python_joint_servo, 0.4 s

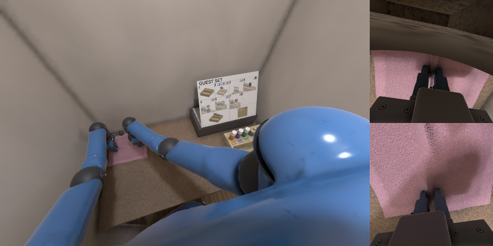R joints -22 46 38 0 -84 -54, 634 13 15, 0 1 -100, 97 -23 0, 15. L joints -4 47 36 0 -83 81, 678 169 16, 0 0 -100, 97 -23 0, 15. Torso joints 689. Base. Camera 94 -38 789, 55 -31 -77, -49 -87 0
right.servo_j([-0.388, 0.806, 0.657, 0.006, -1.459, -0.950])
right.gripper.move(0.015)
left.servo_j([-0.078, 0.825, 0.620, -0.003, -1.449, 1.419])
left.gripper.move(0.015)
torso.move(0.689)
base.move(0.000, 0.000, 0.000)

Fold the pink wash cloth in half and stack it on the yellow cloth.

right.servo_j([-0.389, 0.821, 0.614, 0.002, -1.432, -0.950])
right.gripper.move(0.005)
left.servo_j([-0.076, 0.843, 0.568, 0.000, -1.420, 1.417])
left.gripper.move(0.005)
